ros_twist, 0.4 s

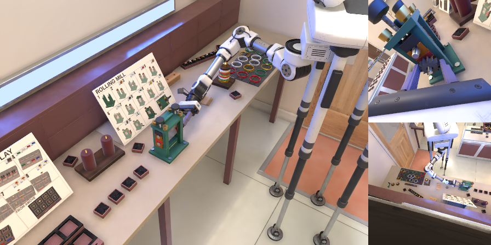R 722 227 95, 22 93 -28, 84 -33 -43, 48. Base. Camera 440 1343 1110, 17 -73 -66, -97 -23 0

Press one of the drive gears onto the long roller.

twist: {linear: {x: 0.006, y: 0.019, z: 0.000}, angular: {x: 0.00, y: 0.00, z: 0.00}}
gripper: {position: 0.038}
cmd_vel: {linear: {x: 0.000, y: 0.000}, angular: {z: 0.000}}
